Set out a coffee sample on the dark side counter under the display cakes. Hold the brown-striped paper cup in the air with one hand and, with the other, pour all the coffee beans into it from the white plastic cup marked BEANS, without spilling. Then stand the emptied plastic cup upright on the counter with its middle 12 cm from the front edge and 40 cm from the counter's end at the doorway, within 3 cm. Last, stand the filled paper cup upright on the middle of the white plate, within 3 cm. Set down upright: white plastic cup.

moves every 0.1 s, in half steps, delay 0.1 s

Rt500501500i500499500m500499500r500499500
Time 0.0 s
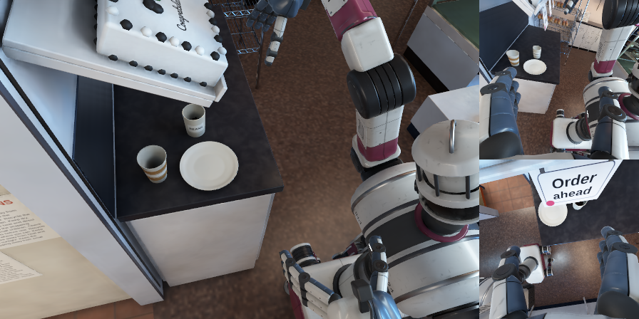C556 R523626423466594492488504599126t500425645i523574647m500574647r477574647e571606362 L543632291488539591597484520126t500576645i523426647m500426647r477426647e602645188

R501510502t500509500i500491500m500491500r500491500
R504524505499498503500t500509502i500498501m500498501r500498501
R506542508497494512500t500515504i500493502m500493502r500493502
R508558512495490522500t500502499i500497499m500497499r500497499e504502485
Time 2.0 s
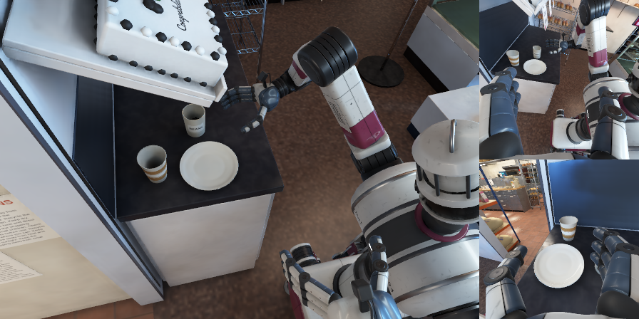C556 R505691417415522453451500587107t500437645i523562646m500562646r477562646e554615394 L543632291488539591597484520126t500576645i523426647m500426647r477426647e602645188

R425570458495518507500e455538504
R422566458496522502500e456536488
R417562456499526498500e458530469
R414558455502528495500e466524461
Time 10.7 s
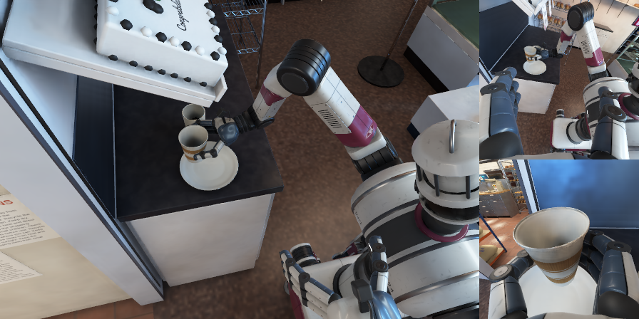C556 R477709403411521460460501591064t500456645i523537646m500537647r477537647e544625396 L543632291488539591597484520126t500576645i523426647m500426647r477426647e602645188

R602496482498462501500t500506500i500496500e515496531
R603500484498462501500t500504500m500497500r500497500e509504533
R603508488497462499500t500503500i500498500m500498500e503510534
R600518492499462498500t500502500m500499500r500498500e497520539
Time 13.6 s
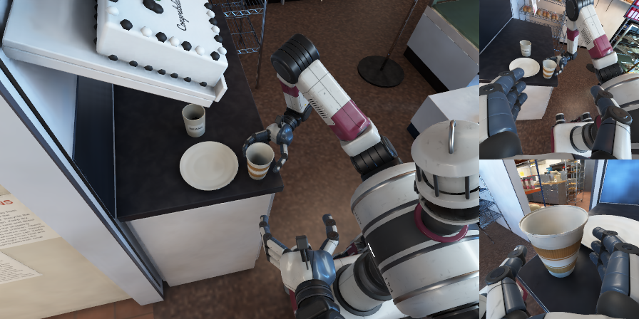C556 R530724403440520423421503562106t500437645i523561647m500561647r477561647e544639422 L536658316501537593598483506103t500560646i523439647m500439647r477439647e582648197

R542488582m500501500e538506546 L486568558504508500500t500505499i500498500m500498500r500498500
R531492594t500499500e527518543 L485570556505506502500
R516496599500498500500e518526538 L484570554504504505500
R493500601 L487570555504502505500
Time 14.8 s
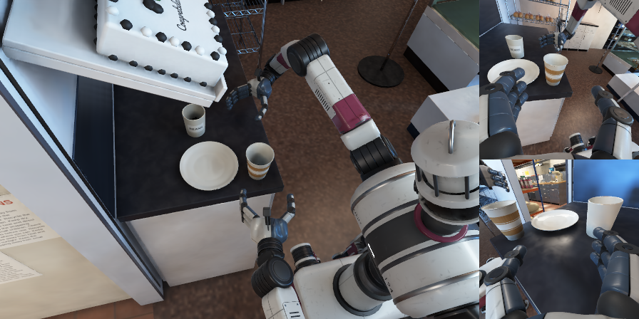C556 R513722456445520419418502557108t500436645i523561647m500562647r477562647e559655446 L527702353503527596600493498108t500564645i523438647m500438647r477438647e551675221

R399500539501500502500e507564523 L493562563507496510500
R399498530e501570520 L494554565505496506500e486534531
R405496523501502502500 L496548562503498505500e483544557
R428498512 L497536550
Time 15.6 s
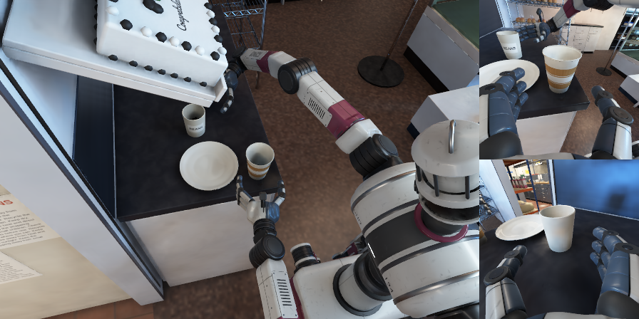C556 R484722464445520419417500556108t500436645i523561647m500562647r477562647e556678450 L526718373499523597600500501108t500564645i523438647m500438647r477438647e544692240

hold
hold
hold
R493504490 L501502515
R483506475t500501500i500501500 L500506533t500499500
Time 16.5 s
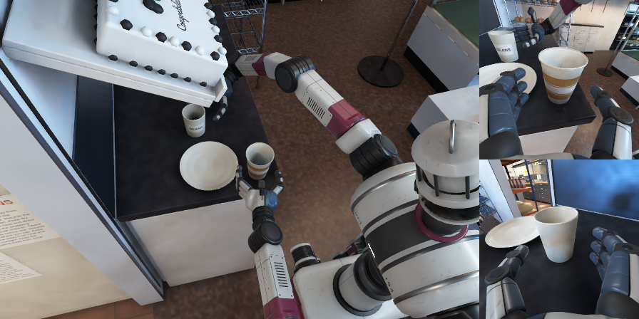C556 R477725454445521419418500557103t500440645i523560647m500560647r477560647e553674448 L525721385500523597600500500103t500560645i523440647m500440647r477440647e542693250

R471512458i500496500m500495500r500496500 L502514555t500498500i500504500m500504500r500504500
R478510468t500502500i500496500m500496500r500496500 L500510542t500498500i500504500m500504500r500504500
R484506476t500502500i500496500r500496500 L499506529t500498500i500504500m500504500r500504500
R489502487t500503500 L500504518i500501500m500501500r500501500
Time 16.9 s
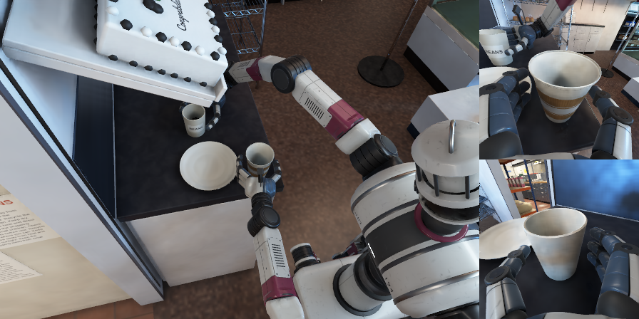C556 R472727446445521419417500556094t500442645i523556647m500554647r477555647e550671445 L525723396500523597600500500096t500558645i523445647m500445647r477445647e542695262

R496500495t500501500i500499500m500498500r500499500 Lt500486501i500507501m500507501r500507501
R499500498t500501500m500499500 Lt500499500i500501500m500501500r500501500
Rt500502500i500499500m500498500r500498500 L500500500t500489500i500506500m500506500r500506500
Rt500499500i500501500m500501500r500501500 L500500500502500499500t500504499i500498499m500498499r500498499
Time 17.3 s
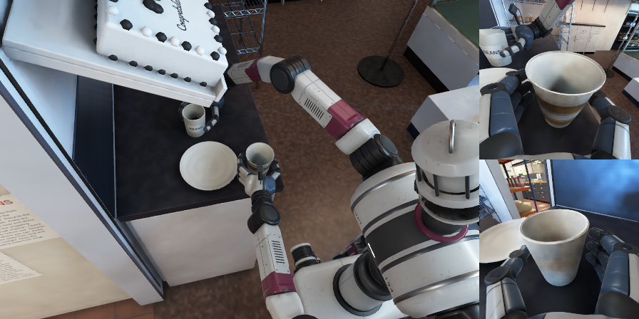C556 R471727445445521419417500557092t500444645i523554647m500553647r477554647e549671444 L525723398499523597600500501086t500552646i523449647m500449647r477448647e542696265

Rt500501500i500499500m500501500r500500499 Lt500503499
Rm500501500r500501500
Rt500504500i500497500m500495500r500496500 Lt500497499i500505500m500505500r500505500
Rt500512500i500489500m500488500r500488500 Lt500487500i500512500m500513500r500513500
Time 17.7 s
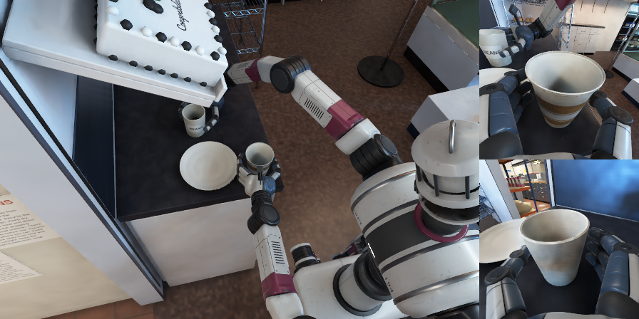C556 R471727445445521419417500557091t500444645i523553647m500553647r477554646e549671444 L525723398499522598600500501089t500554645i523447646m500447646r477447646e542696264

Ri500489500m500488500r500488500 Li500512500
Rt500509500i500489500m500488500r500488500 Lt500497500i500501500m500500501r500500501
Rt500506500i500490500m500495500r500495500 Lt500496500i500499500m500499500r500499500
Rt500497500i500495500m500499500r500495500 Lt500494500i500501500m500501500r500501500
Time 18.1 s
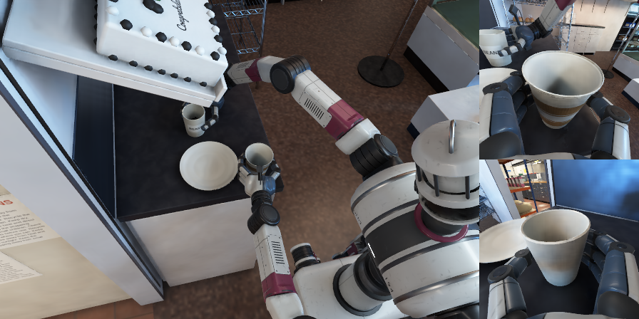C556 R471727445445521419417500557069t500454645i523542647m500541647r477541646e549671444 L525723398499522598600500501073t500546645i523456647m500456647r477456647e542696264

Rt500496500i500500499m500499500r500499500 Lt500492499i500504500m500503499
Rt500501500i500500499m500497500r500498500 Lt500491499i500507500m500506500r500505500
Rt500507500i500499500m500496500r500497500 Lm500506500r500506500
Rt500509500i500494500m500493500r500494500 Lt500492500i500508500m500507500r500507500
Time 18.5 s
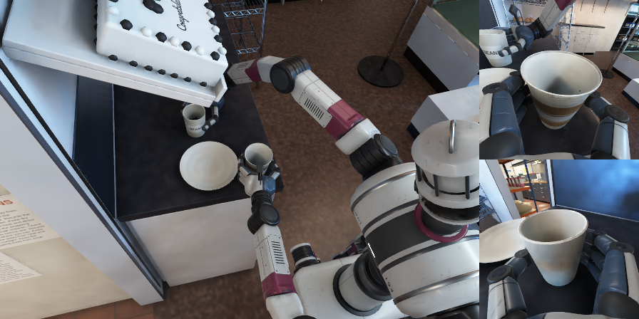C556 R471727445445521419417500557070t500452645i523541646m500539647r477538647e549671444 L525723398499522598600500501068t500542645i523456647m500457647r477457647e542697264

Rt500509500i500493500
Rm500493499r500494499 Lt500491499r500505499
Lr500504499
Rt500509499
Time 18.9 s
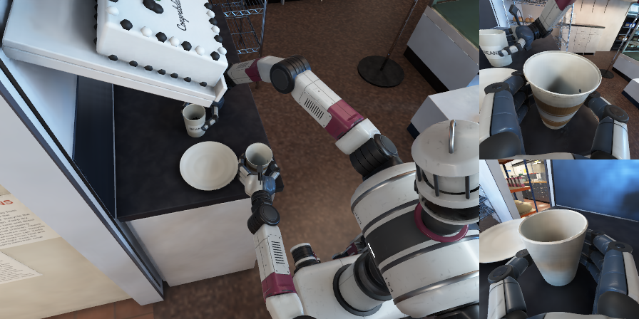C556 R471727445445521419417500557067t500453645i523539647m500538647r477537647e549671444 L525723398499522598600500501066t500542645i523458647m500459647r477460647e542696264

hold
R500498500
R500490500 Lt500494500i500504500m500503500r500503500
R500478496 L500496500t500495500r500502500
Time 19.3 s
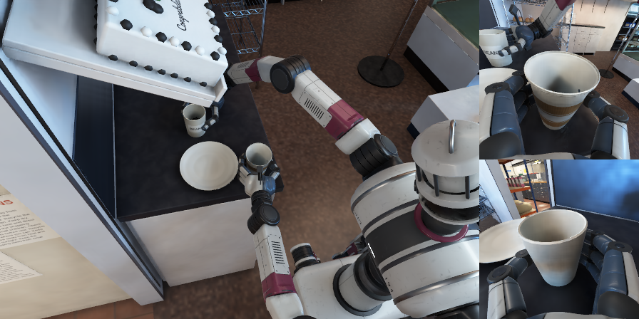C556 R471727445445521419418500557067t500453645i523539647m500538647r477536646e549671444 L525723398499522598600500501064t500541645i523459647m500459647r477460646e542697264

R499456485 L497486499t500497500i500503500m500502500
R500434471502500504500e506432484 L494472496500498500500i500502500r500501500
R500422453504496513500 L477456493500494500500t500498500m500501500
R498422441506494522500 L458448487500490500500
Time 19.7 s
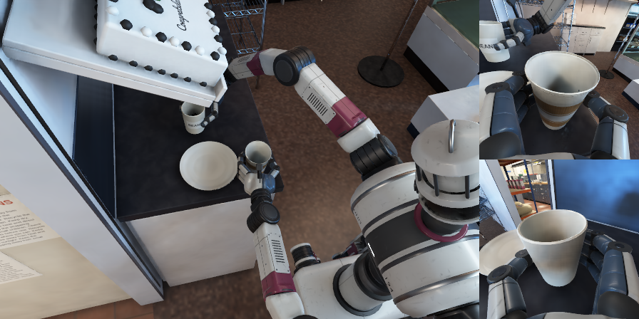C556 R471716441444520420418498557067t500453645i523539647m500537647r477536646e550662442 L524719397498522598600500502064t500541645i523459647m500459647r477460646e542694264

R496430431506492526500 L436454482500486500500
R495436425507492528500 L418464477500484500500t500495499i500504499m500504499r500503500
R492440419508492530500 L410474474499482498500t500494499
R491444416508492530500e508454474 L412484473499480498500
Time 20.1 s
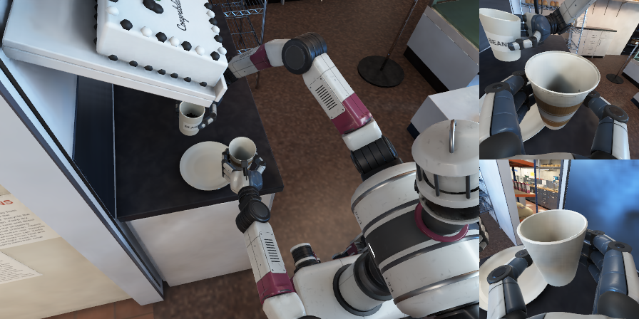C556 R470701425445514418417478552067t500453645i523539647m500537647r477536646e554647438 L509710393488522597599499512064t500541645i523460647m500460646r477460646e541686263

R489452412508490530500e502462472 L423492479500480500500t500495500i500503500m500502500
R484458410509490529500e499470474 L439496483500482500500t500496500r500502500
R480464412508492525500e496478478 L459498489500486500500t500497500i500502500r500501500
R478474417506494522500e491484477 L480498494502490499500m500501500
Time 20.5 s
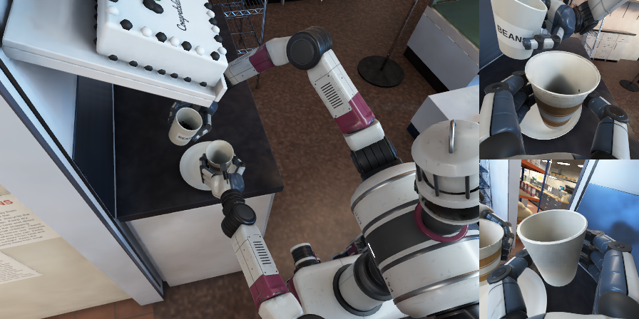C556 R467691406448507415421458545067t500453645i523539647m500537647r477536646e555638433 L494708389476522594597498525064t500541645i523460646m500460646r477460646e541683263

R481486438502496514500e490492483 L493500499500494500500t500498500
R485494460501498506500 L497502499500496500500
R494498483 Lt500497500
Lt500496500m500502500
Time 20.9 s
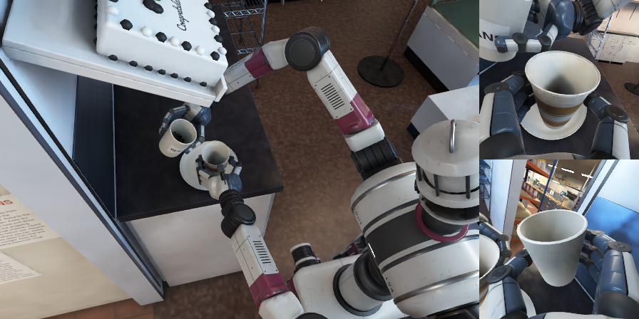C556 R463688394450504414424450542067t500453645i523539647m500537647r477536646e553636429 L492709388472522594596498529064t500542645i523460646m500460646r477460646e542682263

Lt500495500
Li500503500r500502500
R498500501
Lt500496500
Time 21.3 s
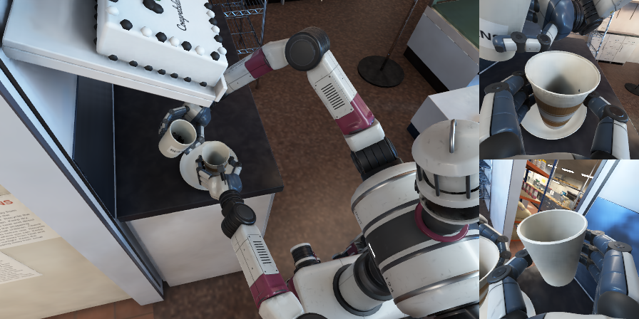C556 R463688394450504414424450542067t500453645i523539647m500537647r477536646e553636429 L492709388472522594596498529064t500541645i523459646m500460646r477460646e542682263

R500498500502500504500
R502496499503498512500 Lr500501500
R503492496504496522500 Li500502500
R505488496506496531500
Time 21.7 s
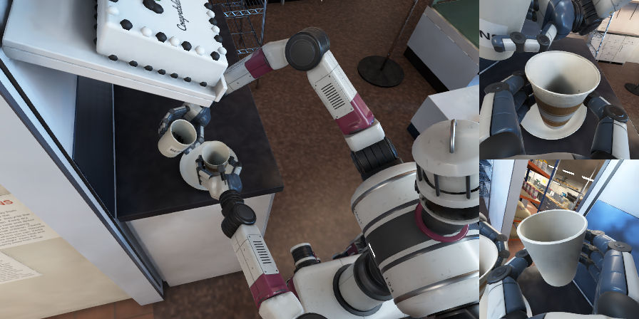C556 R463688394450503413427445540067t500453645i523539647m500537647r477536646e553636429 L492709388472522594596498529064t500541645i523460646m500460646r477460646e542682263

R508488494508494536500
R512488492509494538500
R512490492509494538500e503510510
R513490494507494537500e503510510
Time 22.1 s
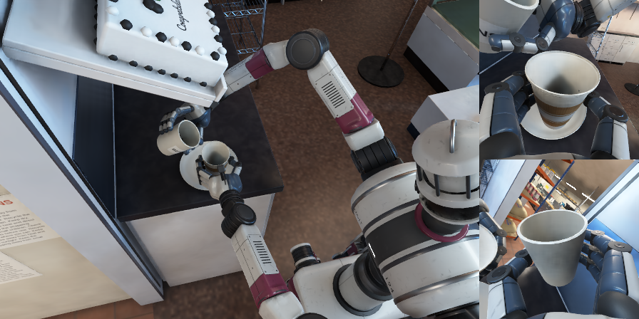C556 R465685392454495411443425534067t500453645i523539647m500537646r477536646e554639433 L492709388472522594596498529064t500541645i523459646m500460646r477460647e542682263

R515492495507494537500
R517492494509494538500
R520494495509494538500
R517492494508494536500 L500500500
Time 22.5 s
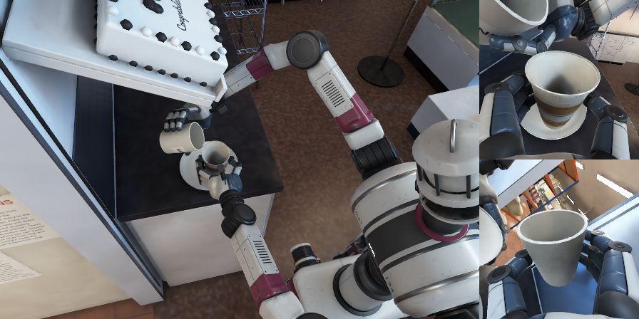C556 R469683391460489409465410527067t500453645i523539647m500537646r477536646e555642435 L492709388472522594596498529064t500541645i523459646m500460646r477460647e542682263

R517492494508494536500
R518492496507494534500
R516492497507494532500e499506503
R513494496505496529500
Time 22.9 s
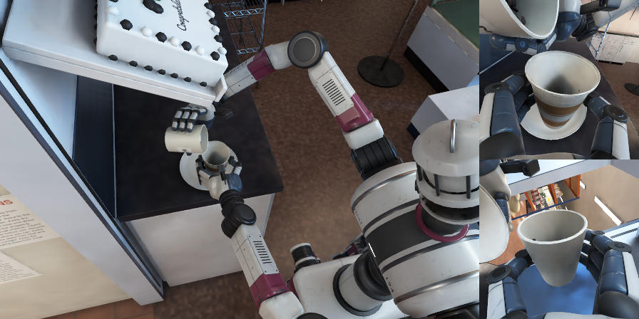C556 R473681390467484407489403520067t500453645i523539647m500537646r477536646e556644438 L492709388472522594596498529064t500541645i523459646m500460646r477460647e542682263

R511494495506496526500
R512492497505496524500
R511494499506496522500
R510496497505496520500
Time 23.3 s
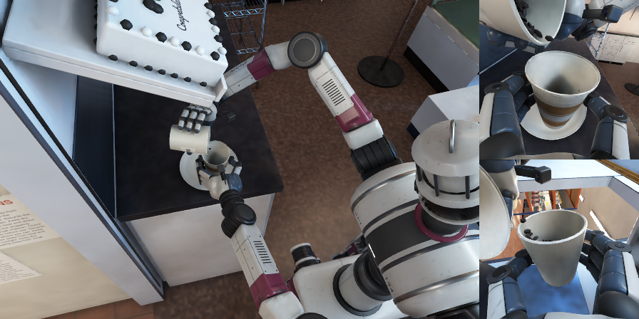C556 R475680389473482405507402516067t500453645i523539647m500537646r477536646e557645439 L492709388472522594596498529064t500541645i523459646m500460646r477460647e541682263

R510494497503496521500
R510494497504496522500
R510496497506498522500
R512496497506498522500
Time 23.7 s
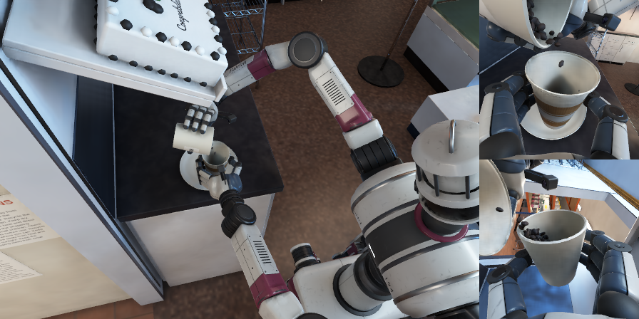C556 R478679389479482404523403513067t500453645i523539647m500537646r477536646e557646440 L492709388472522594596498529064t500541645i523459646m500460646r477460647e541682263

R512494497506496522500
R510494497503496521500
R510494497503496521500e500500500
R511494499506496522500e498496496
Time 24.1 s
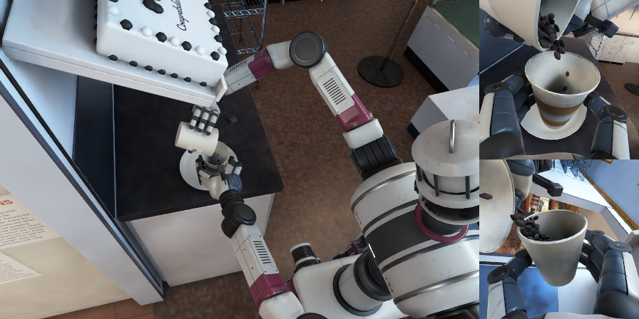C556 R480678388483482403537408510067t500453645i523539647m500537646r477536646e558647441 L492709388472522594596498529064t500541645i523459646m500460646r477460647e541682263

R512494497507496523500
R512496497505496524500
R513496498505496524500
R513496500506496526500
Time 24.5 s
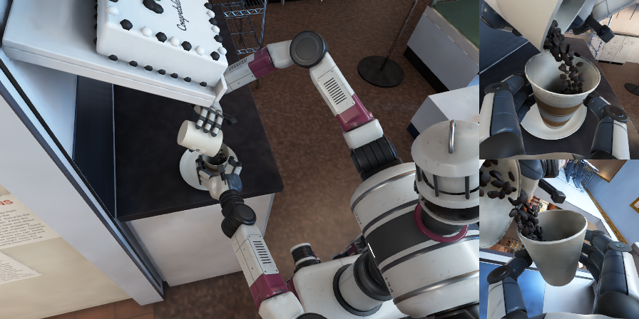C556 R483677388489484402552415508067t500453645i523539647m500537646r477536646e558647441 L492709388472522594596498529064t500541645i523459646m500460646r477460647e541682263

R513496498505496524500
R508498498504498518500
R504498498503498510500
R502498499
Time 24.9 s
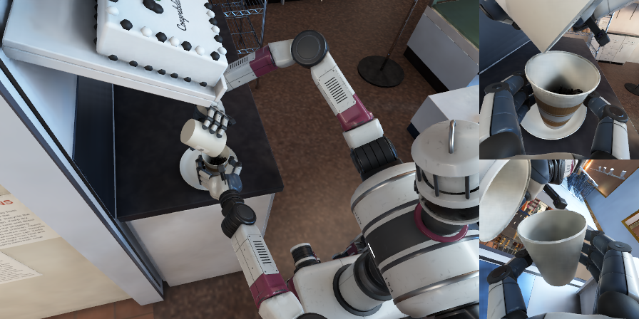C556 R485676387493486401565424506067t500453645i523539647m500537646r477536646e559648442 L492709388472522594596498529064t500541645i523459646m500460646r477460647e541682263

hold
hold
hold
hold
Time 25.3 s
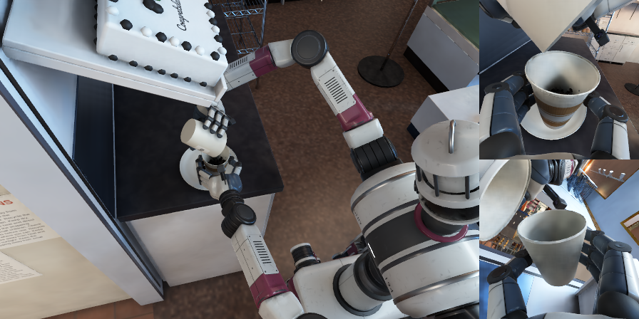C556 R485676387494486401565425507067t500453645i523539647m500537646r477536646e559648442 L492709388472522594596498529064t500541645i523459646m500460646r477460647e541682263

R478502500498502496500
R455504504496504491500
R449508518492504479500e465516482
R456510532490506469500
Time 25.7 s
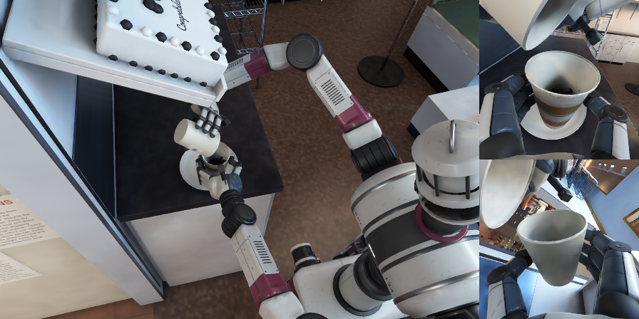C556 R479677388492485402561421507067t500453645i523539647m500537646r477536646e556649441 L492709388472522593596498529064t500541645i523459646m500460646r477460647e541682263

R469510542487508464500
R480514547485510465500
R490516549485510465500
R497516550487508464500
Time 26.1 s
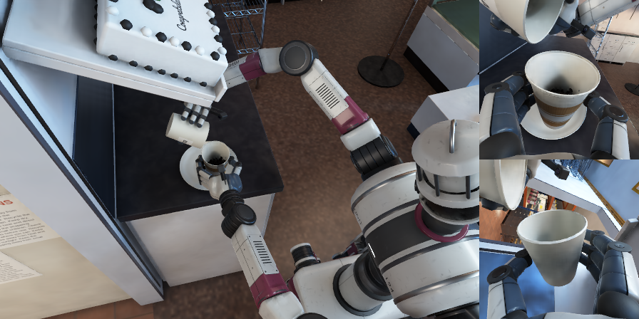C556 R473679397482479404540409512067t500453645i523539647m500537646r477536646e552654440 L492709388472522593596498529064t500541645i523459646m500460646r477460647e541682263

R502514550487508464500
R506516550485508465500e520502515
R508518549485508465500
R508516549487508464500
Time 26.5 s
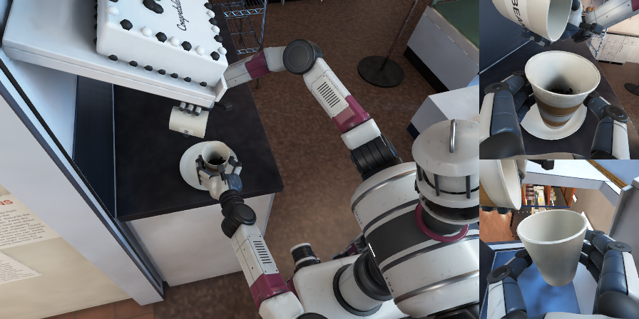C556 R473683408470476408515403521067t500453645i523539647m500537646r477536646e556656444 L492709388472522594596498529064t500541645i523459646m500460646r477460647e542682263

R511516550487508464500
R513516549488508466500
R514516547486508467500
R514518547485508465500e508486498
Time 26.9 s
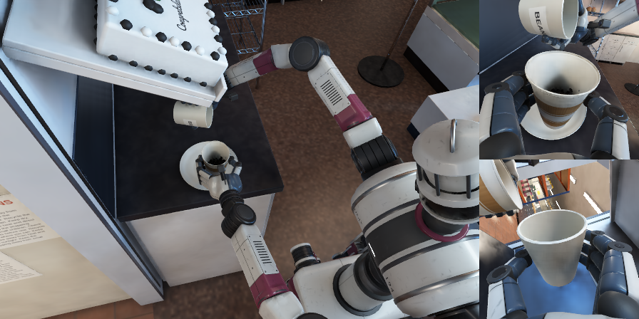C556 R475686419458477412491405529067t500453645i523539647m500537646r477536646e561656448 L492709388472522594596498529064t500541645i523459646m500460646r477460647e542682263

R514518549487508464500e497478488
R515516546487506464500e492476484
R517516545486506467500e490480483 L503498501
R517518545486508467500 L505498502500502500500
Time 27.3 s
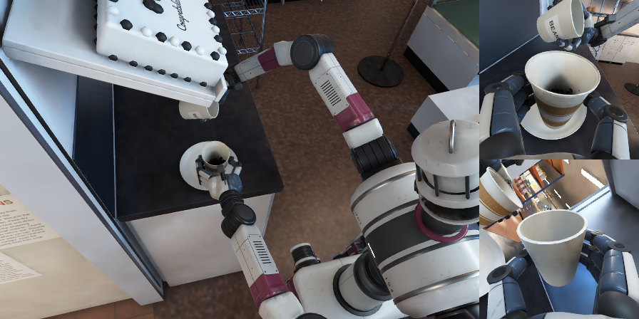C556 R478690430448481417469414540067t500453645i523539647m500537646r477536646e562652446 L492709388472522594596498529064t500541645i523459646m500460646r477460647e541682263

R515518546487508464500 L512500503499504498500
R515518546487508464500 L517500503500506500500
R517520545488508466500e498494496 L523500507500508500500
R517520545487508464500e483494488 L528502507500508500500
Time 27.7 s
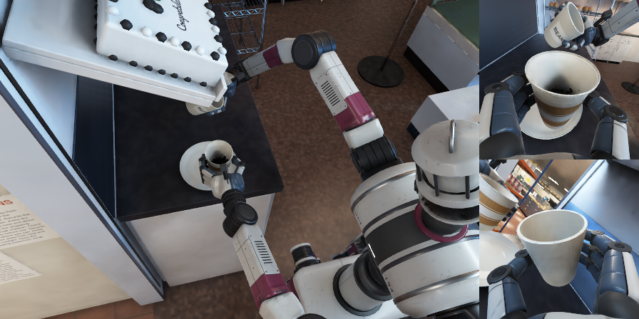C556 R482694440439488422450429550067t500453645i523539647m500537646r477536646e562649445 L495708389475522594597498526064t500541645i523459646m500460646r477460647e541682263

R517520545485508465500e486496489 L533502509500510500500
R518520542486508467500e494500496 L536504510500512500500
R518520542488508466500 L538504510500512500500
R516522543487508464500 L541506511500512500500
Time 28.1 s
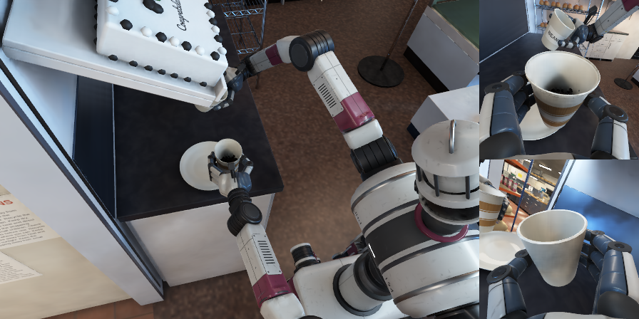C556 R485699450432497427438449560067t500453645i523539647m500537646r477536646e560649444 L502709391483522596598498518064t500541645i523459646m500460646r477460647e541683262

R518524542487508464500 L543508511500512500500
R519524544485508465500 L544510512500512500500
R518524542485508465500 L544514512499512498500
R518528542487508464500 L541518511499512498500
